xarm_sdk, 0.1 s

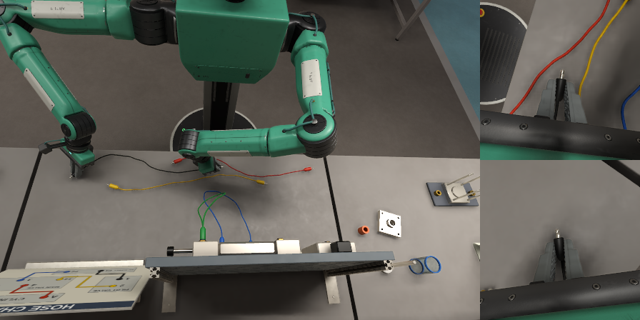R 439 -514 15, 34 -31 -89, -68 -74 0, 13. L 408 -28 15, -6 42 -91, 99 14 0, 13. Base. Camera 828 -72 939, -44 13 -89, 3 99 13
right.set_servo_cartesian([438.7, -514.5, 15.3, -180.0, -27.3, -42.5])
right.set_gripper_position(99)
left.set_servo_cartesian([407.6, -28.4, 15.1, 179.9, -25.0, 98.1])
left.set_gripper_position(98)
base.move(0.0, 0.0, 0.0)

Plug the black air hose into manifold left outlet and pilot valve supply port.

right.set_servo_cartesian([439.8, -513.7, 14.5, -179.8, -27.0, -42.5])
right.set_gripper_position(0)
left.set_servo_cartesian([408.6, -28.2, 14.3, 180.1, -25.0, 98.1])
left.set_gripper_position(0)
base.move(-0.1, 0.0, 0.0)
